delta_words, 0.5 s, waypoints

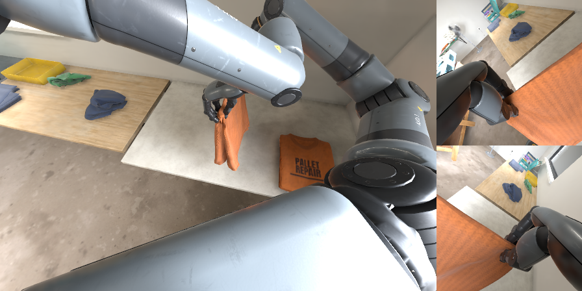R 61 319 525, -2 100 0, -96 -2 29, 3, tips 16 31 124, 24 49 125, 6 51 125, -13 49 122. L 5 319 318, 0 100 0, 96 0 -30, 3, tips 15 -31 124, 24 -50 125, 6 -52 125, -13 -49 122. Base. Head -18 58. Camera 730, 0 85 53, 100 0 0

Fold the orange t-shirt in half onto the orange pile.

R down 1 away 3 tipaway 0 close 3t506542479i498475487m500487493r500499499 L down 1 away 3 tipaway 0 close 3t507456478i498526486m500512493r500501499 B501500427
